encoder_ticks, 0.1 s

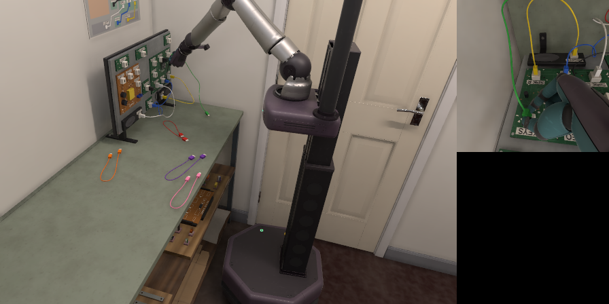R joints 24 54 -14 78 -44 -1 -110, 657 -437 1135, 67 -74 -6, 9 15 -98, 1, tips 16 35 125, 16 56 126, 7 45 62, -10 43 56, -22 42 51. Torso joints 865. Base. Camera 145 1252 1667, 9 -84 -53, -99 -15 7
2317,2659,1889,2938,1551,2035,797,1,16,35,125,16,56,126,7,45,62,-10,43,56,-22,42,51,865,0,0,2048

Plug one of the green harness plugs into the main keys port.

2315,2664,1894,2924,1553,2051,801,0,18,63,112,22,28,112,7,45,62,-10,42,56,-21,41,52,865,0,0,2048
